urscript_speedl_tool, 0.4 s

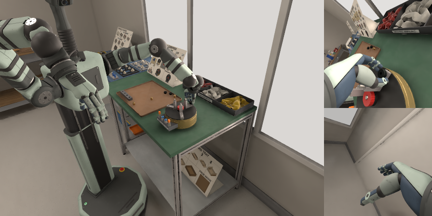R -216 304 474, 0 100 0, 81 0 -59, 81, tips 13 -10 103, 18 89 104, 3 89 105, -11 90 102. L 129 652 1063, 1 100 0, 32 -1 -95, 29, tips 12 -18 105, 20 -60 106, 5 -60 105, -9 -34 55. Base. Camera 762, -4 54 84, 100 7 0

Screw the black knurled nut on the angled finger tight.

speedl(in_tool([0.000, 0.001, 0.000, 0.00, 0.00, 0.00]), a=5) # right
rq_move(0) # right
set_thumb([0.000, 0.000, 0.000]) # right
set_index([0.000, 0.000, 0.000]) # right
set_middle([0.000, 0.000, 0.000]) # right
set_ring([0.000, 0.000, 0.000]) # right
speedl(in_tool([0.000, 0.004, 0.001, 0.00, -0.02, 0.16]), a=5) # left
rq_move(202) # left
set_thumb([-0.001, -0.016, 0.002]) # left
set_index([0.000, 0.018, -0.001]) # left
set_middle([0.000, 0.012, 0.002]) # left
set_ring([0.000, 0.000, 0.000]) # left
set_base([0.000, 0.000, 0.000])
